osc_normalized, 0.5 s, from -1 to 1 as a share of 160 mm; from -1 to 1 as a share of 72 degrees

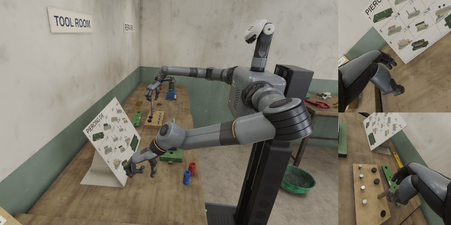R 610 -405 160, 1 2 -100, 67 74 2, 39, tips 17 19 124, 26 74 125, 6 75 125, -13 41 67. L 520 360 110, 0 1 -100, -100 -4 0, 65, tips 17 -6 123, 27 -87 125, 6 -87 125, -13 -40 66. Base. Camera 385 976 633, 7 -92 -38, -99 -10 6

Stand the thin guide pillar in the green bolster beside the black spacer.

[0.012, -0.005, -0.027, 0.001, 0.001, -0.004, 0.19, 0.000, 0.000, 0.000, 0.000, 0.000, 0.000, 0.000, 0.000, 0.000, 0.000, 0.000, 0.000, 0.000, 0.000, 0.000, 0.000, 0.000, 0.000, -0.35, 0.000, 0.000, 0.000, 0.000, 0.000, 0.000, 0.000, 0.000, 0.000, 0.000, 0.000, 0.000, 0.000, 0.000, 0.000]
